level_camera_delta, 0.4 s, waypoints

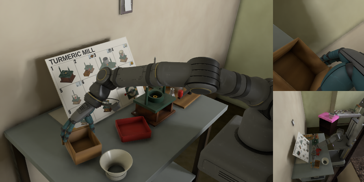R -167 565 662, -6 100 -4, -83 -7 -56, 81, tips 14 -10 103, 18 92 103, 3 90 105. Base. Camera 640, 2 50 86, 100 -5 0

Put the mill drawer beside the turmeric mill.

R550458539499557500492t499530502i499473505m500482501 B500500500
